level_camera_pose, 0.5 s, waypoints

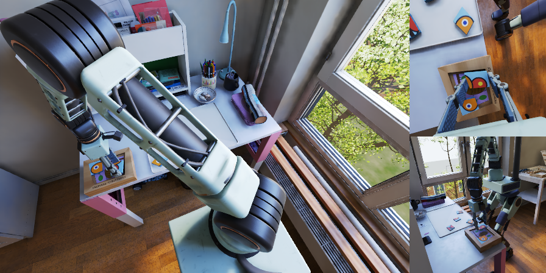R -356 650 312, 5 100 -9, 41 -10 -91, 57. Base. Head -22 55. Camera 728, 0 82 57, 100 0 0
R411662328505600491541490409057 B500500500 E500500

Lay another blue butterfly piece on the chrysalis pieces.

R411664328504600493541492409054
